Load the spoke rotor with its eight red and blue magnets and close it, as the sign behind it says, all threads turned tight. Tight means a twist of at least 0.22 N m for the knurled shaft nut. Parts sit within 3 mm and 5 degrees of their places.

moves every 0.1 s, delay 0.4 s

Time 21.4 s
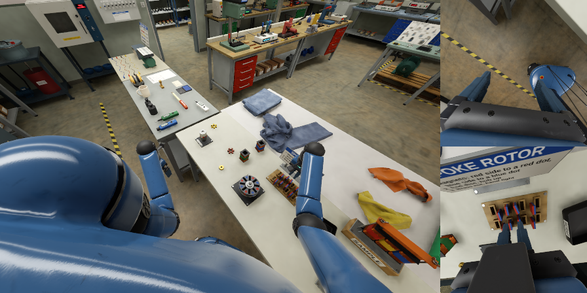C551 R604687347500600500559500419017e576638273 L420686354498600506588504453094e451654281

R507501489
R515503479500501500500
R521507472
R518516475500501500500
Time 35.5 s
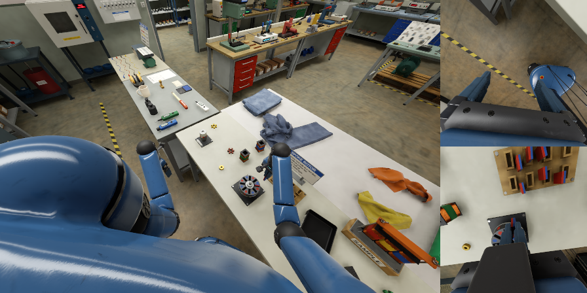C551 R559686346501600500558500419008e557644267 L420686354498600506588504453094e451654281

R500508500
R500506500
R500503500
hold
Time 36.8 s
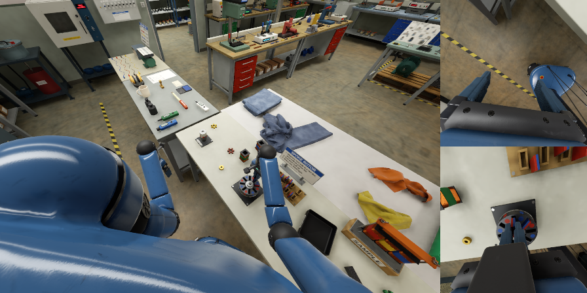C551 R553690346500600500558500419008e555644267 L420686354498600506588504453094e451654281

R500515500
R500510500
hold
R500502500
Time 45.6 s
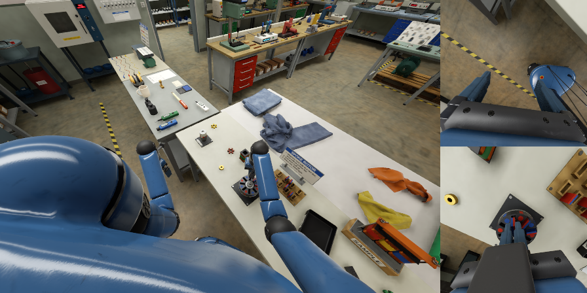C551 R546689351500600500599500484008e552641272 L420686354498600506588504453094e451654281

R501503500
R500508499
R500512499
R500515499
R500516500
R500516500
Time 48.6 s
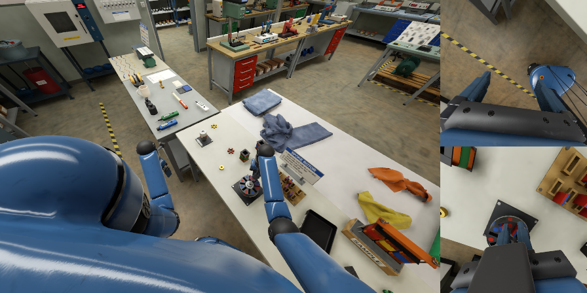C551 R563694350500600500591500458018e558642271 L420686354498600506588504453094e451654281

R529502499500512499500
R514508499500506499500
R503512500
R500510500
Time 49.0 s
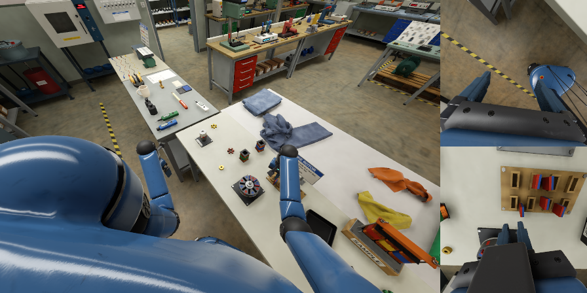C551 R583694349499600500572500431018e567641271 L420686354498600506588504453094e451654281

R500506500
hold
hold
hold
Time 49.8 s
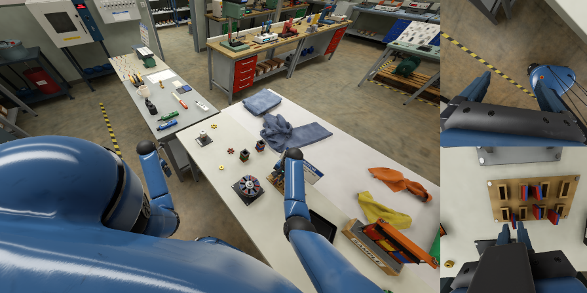C551 R587699349500600500568500427018e568640271 L420686354498600506588504453094e451654281

R500513500
R500508500
hold
hold
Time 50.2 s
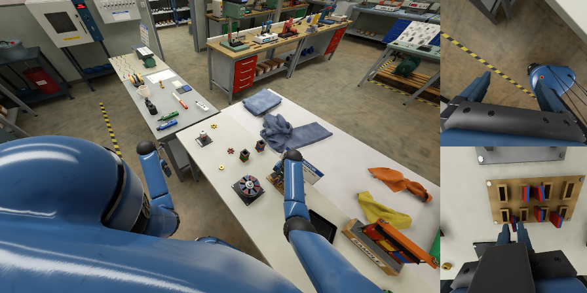C551 R587704349500600500569500428018e568640271 L420686354498600506588504453094e451654281

R500500499500500500482
hold
R500500500
hold
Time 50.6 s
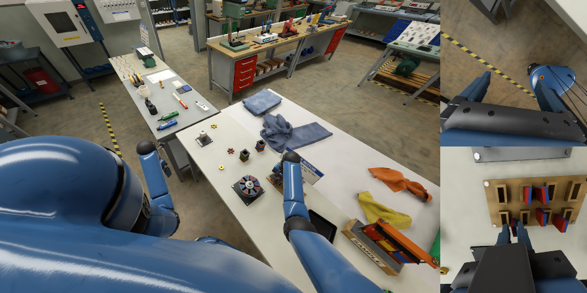C551 R587706349500600500569500428018e568640271 L420686354498600506588504453094e451654281

hold
hold
hold
hold
R500494500
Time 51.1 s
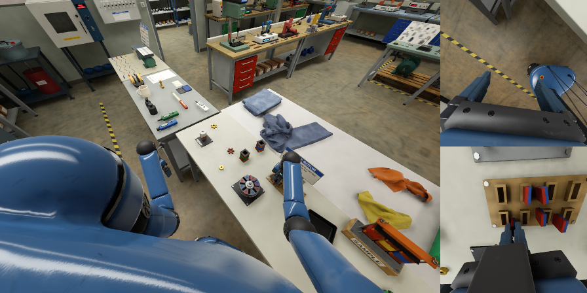C551 R587706349500600500569500428008e568640271 L420686354498600506588504453094e451654281

R500487500
R500474500
R497463499500498500500
R488461499500491500500
R477467499499482500500
R460479500499469500500
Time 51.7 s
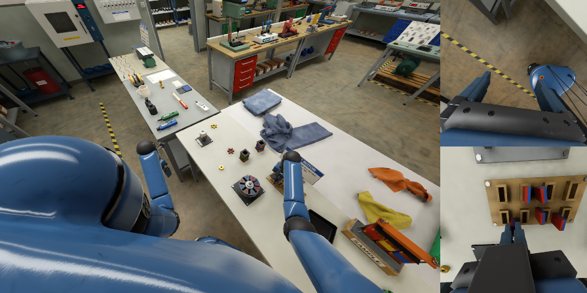C551 R587702349500600500569500428008e568641271 L420686354498600506588504453094e451654281

R446492500500456500500
R439499499500448500500
R438499499500445500500
R440499499500448500500
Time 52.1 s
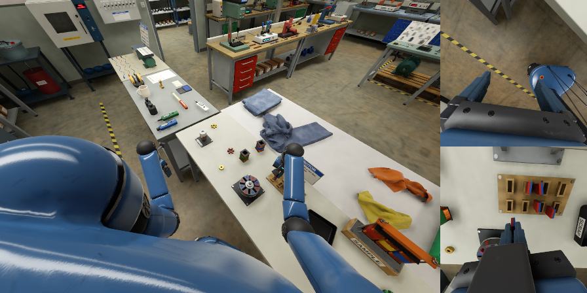C551 R580686349500600501582500443008e564641271 L420686354498600506588504453094e451654281

R445500499500454500500
R460500500500467501500
R476500500500481501500
R490503500500492500500
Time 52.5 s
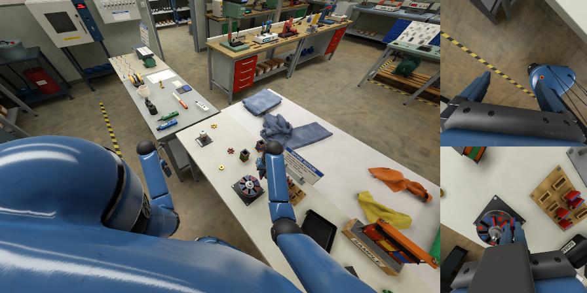C551 R554685349500600501598499518008e554642270 L420686354498600506588504453094e451654281

R498506500500498500500
R500507500
R500506500
R500503500
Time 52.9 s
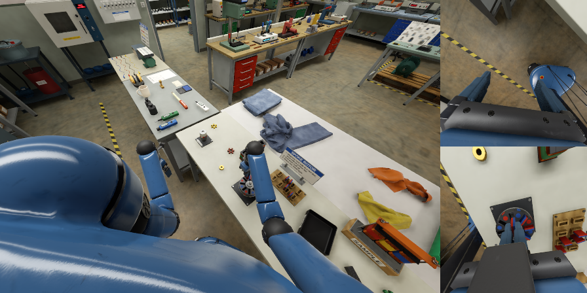C551 R538686348500600500582500558008e549642270 L420686354498600506588504453094e451654281

hold
hold
R500501500
R501503500
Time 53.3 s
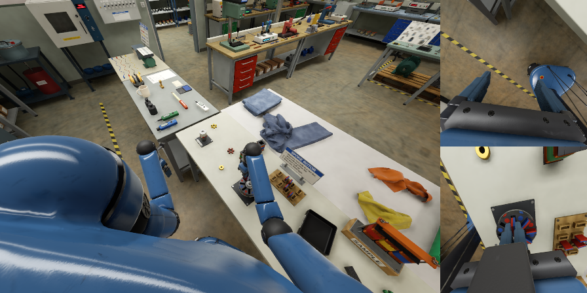C551 R538689349500600500581500558008e549642270 L420686354498600506588504453094e451654281

R501507500
R500512500
R500515499
R500516500
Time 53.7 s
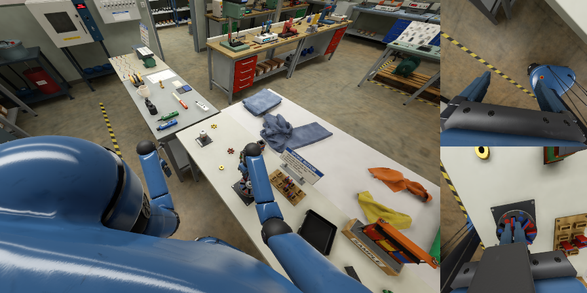C551 R538690349500600500582500558008e549642270 L420686354498600506588504453094e451654281

R500516500
R500515500
R500511500
hold
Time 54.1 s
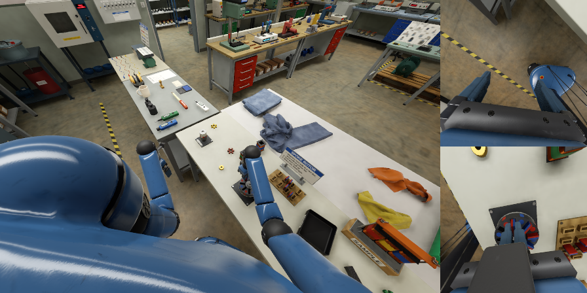C551 R538695349500600500582500558008e549642270 L420686354498600506588504453094e451654281

R500503500
R500500500
R500499500
hold
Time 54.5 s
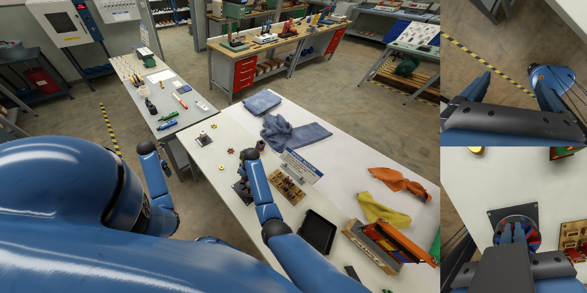C551 R538698349500600501582499558008e550642270 L420686355498600506588504453094e451654282

hold
R500499500500500500510
hold
hold
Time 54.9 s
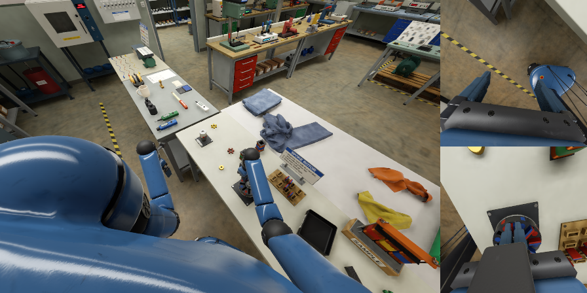C551 R538698349500600500582500558008e549642269 L420686354498600506588504453094e451654281

hold
R500498500
R500495499
R500492499
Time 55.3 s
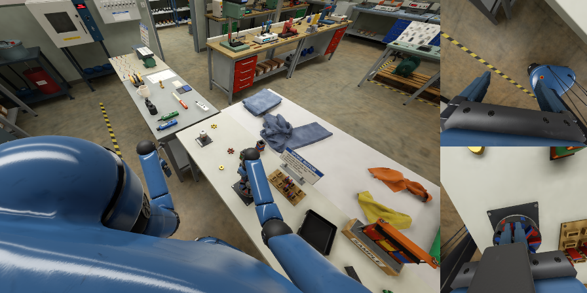C551 R538698349500600500582500558018e549642269 L420686354498600506588504453094e451654281

R501491500
R504491501500501500496
R516494501500507500500
R530498502500515500500
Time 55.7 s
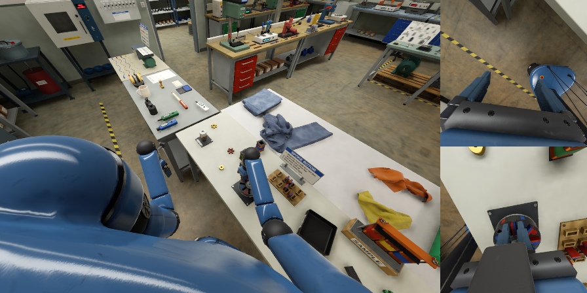C551 R538696349500600500582500558018e549642269 L420686354498600506588504453094e451654281

R546500502500526500500
R558500503500537500500
R563500504500547500500
R563500504500553500500
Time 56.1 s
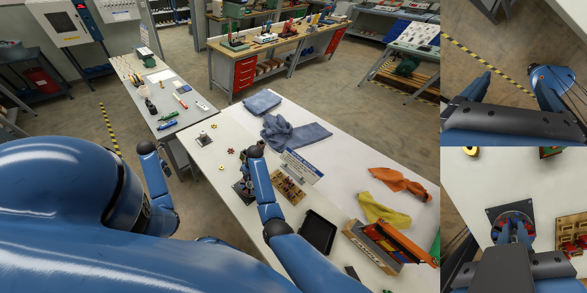C551 R545694349500600500588500548014e552642270 L420686354498600506588504453094e451654281

R563499504500554500500
R562499503500551499500
R559499503500544499500
R554500503500534500500
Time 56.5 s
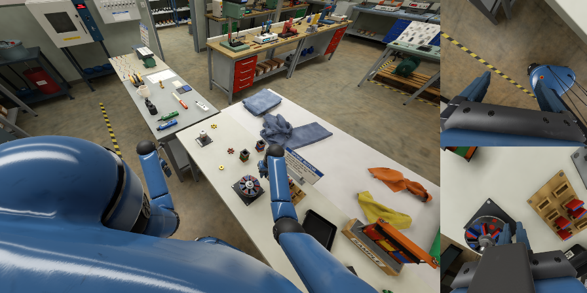C551 R571694351499600500598501482014e562641271 L420686354498600506588504453094e451654281

R540501502500521500500
R523504501500511499500
R509509501500505499500
R502512500
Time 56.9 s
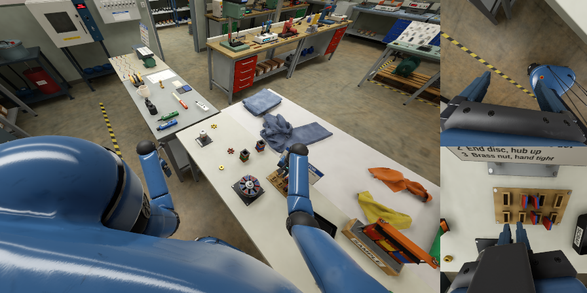C551 R600694352499600500563500423014e573636276 L420686354498600506588504453094e451654281

R499509500
R499505500
hold
hold
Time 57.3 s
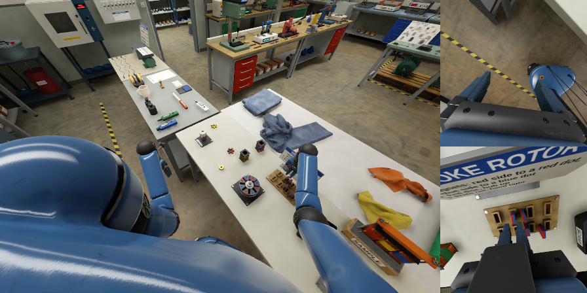C551 R604697352500600500558500418014e576634278 L420686354498600506588504453094e451654281

hold
R500502500500499500500
R500506500
R500512500500499500500
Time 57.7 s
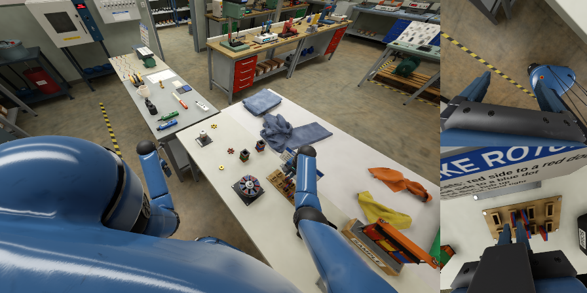C551 R604699353500600500558500418014e576634278 L420686354498600506588504453094e451654281

R500516499
R500512500
R500507500
R500503500
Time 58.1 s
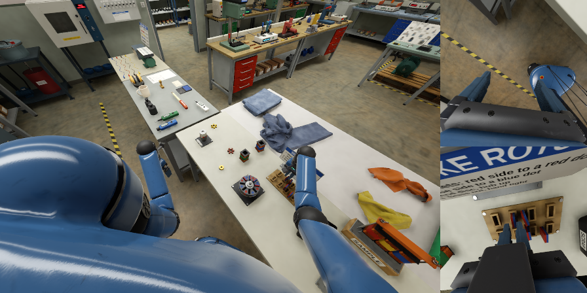C551 R604702353500600500559500419014e577634278 L420686354498600506588504453094e451654281

hold
hold
R500500500500500500486
hold
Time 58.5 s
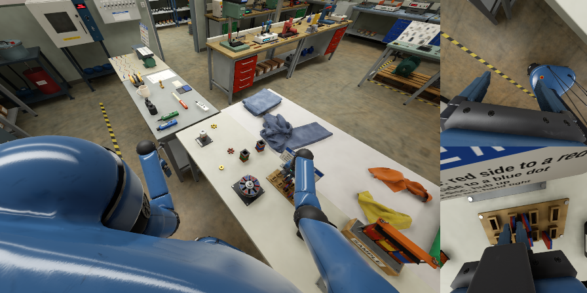C551 R604706352500600500559500419014e577633278 L420686354498600506588504453094e451654281

hold
hold
hold
hold
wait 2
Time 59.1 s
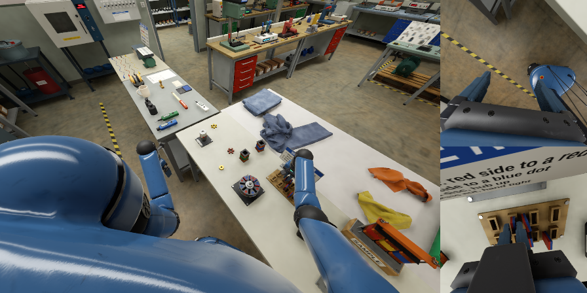C551 R604706352500600500559500419008e577633279 L420686354498600506588504453094e451654281

R500494500
R500487500
R500474499
R498462499
R489455498500502500500
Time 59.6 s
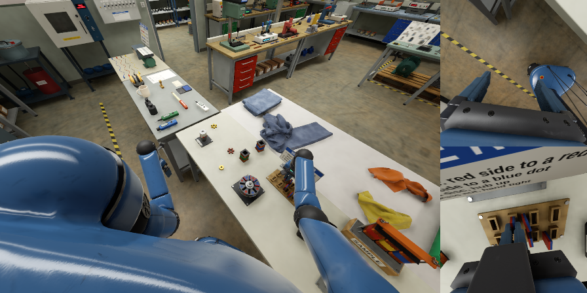C551 R604705353500600500559500419008e577633278 L420686354498600506588504453094e451654281

R476456496500505500500
R460465493500509500500
R446477491499514501500
R439488490499520501500
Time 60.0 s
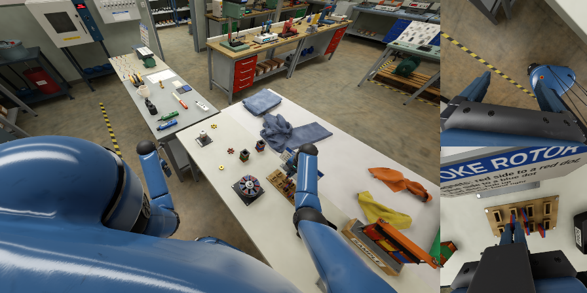C551 R602690352500600501558500419008e575635277 L420686354498600506588504453094e451654281

R437496490499524500500
R437500489500527500500
R437501489500528501500
R437501490500525501500
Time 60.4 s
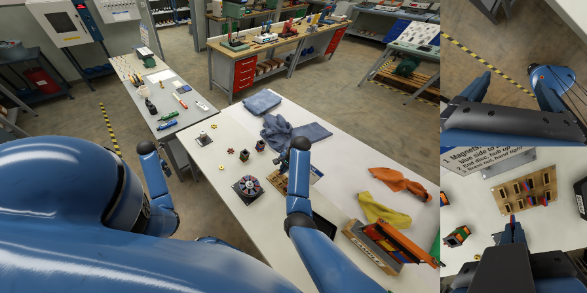C551 R577679348500600500535500407008e566640273 L420686354498600506588504453094e451654281

R439500490501521501500
R446500491500515501500
R457502493499510501500
R474509496499506500500
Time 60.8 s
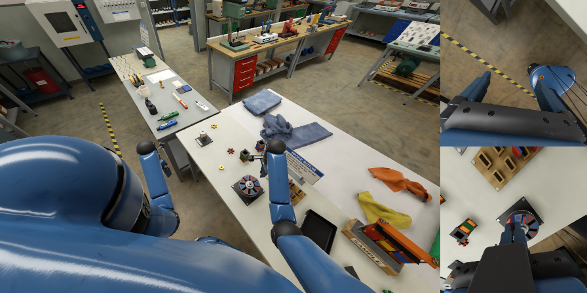C551 R550679344500600501497501400008e555643268 L420686354498600506588504453094e451654281

R490515498
R498519499
R500520500
R500514500
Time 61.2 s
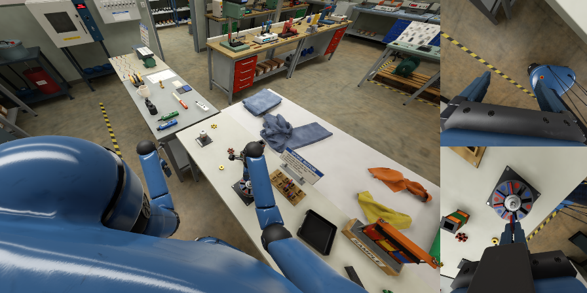C551 R534681341501600500484500401008e548644266 L420686354498600506588504453094e451654281

R500506500
R500502500
hold
hold
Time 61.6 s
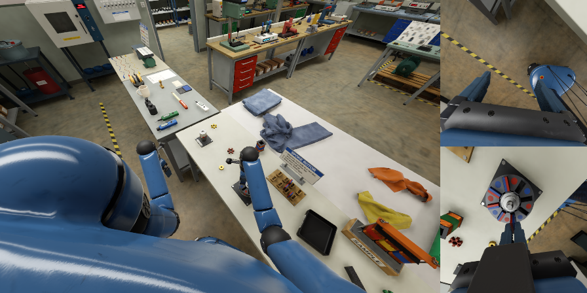C551 R533688341500600500484500401008e548645264 L420686354498600506588504453094e451654281

R500501500
R500503500
R500507500
R500511500
R500514500
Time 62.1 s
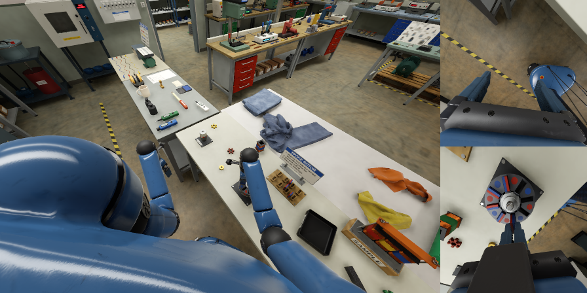C551 R534689341500600500484500401008e548645264 L420686354498600506588504453094e451654281

R500517500
R500517500
R500515500
R500510500
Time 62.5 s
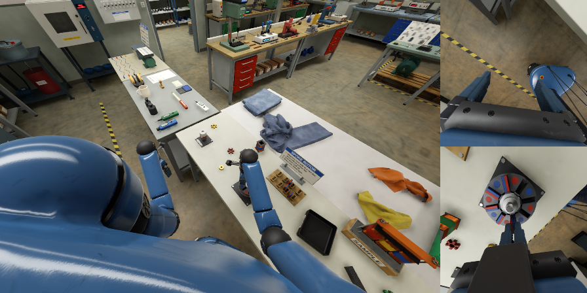C551 R534693341500600500484500401008e548645264 L420686354498600506588504453094e451654281

hold
R501503500
R501499500500500501500
R500498500
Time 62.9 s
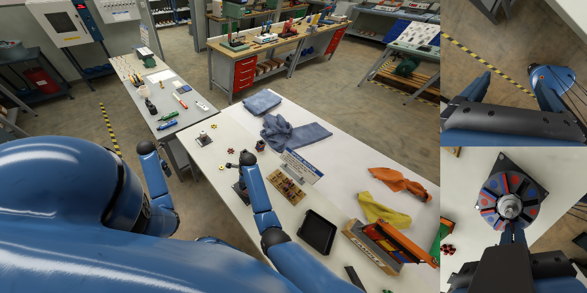C551 R533698342500600500484500401008e548645264 L420686354498600506588504453094e451654282

hold
hold
hold
R500498500500500500510
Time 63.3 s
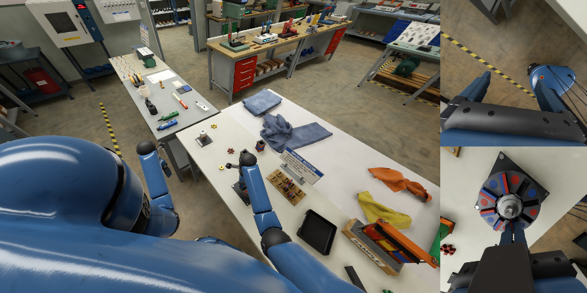C551 R534698341500600500484500401008e549646263 L420686354498600506588504453094e451654281

hold
hold
hold
hold
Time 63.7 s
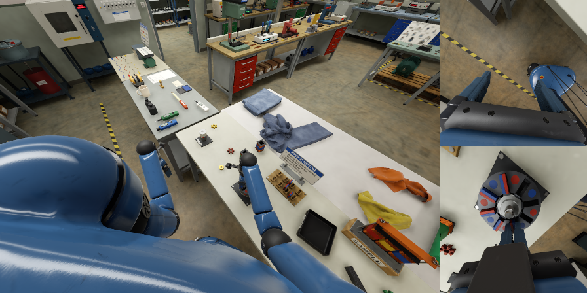C551 R533698341499600500484500401008e548646263 L420686354498600506588504453094e451654281

hold
hold
R500495500
R502488500
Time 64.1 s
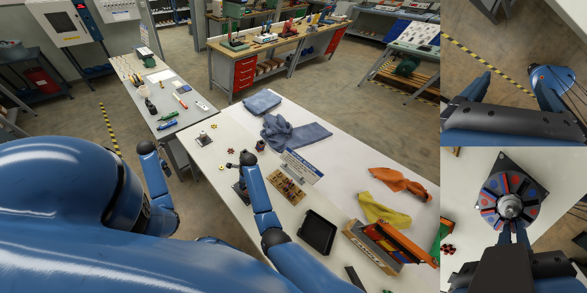C551 R533698341499600500484500401018e549646263 L420686354498600506588504453094e451654281

R508478500500499500500
R517473501500496500500
R533480503500491500500
R549491504500486500500
